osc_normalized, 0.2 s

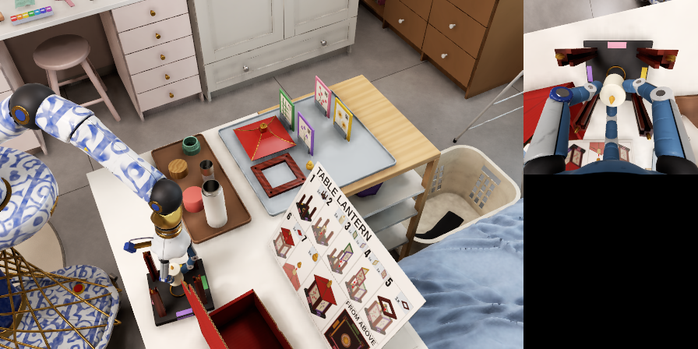R 625 -163 115, -7 -13 -99, 15 98 -14, 32, tips 0 -22 146, 23 15 146, -19 13 146. Base. Camera 931 -777 1195, -8 65 -75, 100 8 -4

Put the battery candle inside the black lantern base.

[0.002, 0.002, -0.128, 0.000, 0.000, 0.000, 0.76, 0.000, 0.023, -0.011, -0.032, -0.012, -0.013, 0.025, -0.013, -0.012, 0.000, 0.000, 0.000]
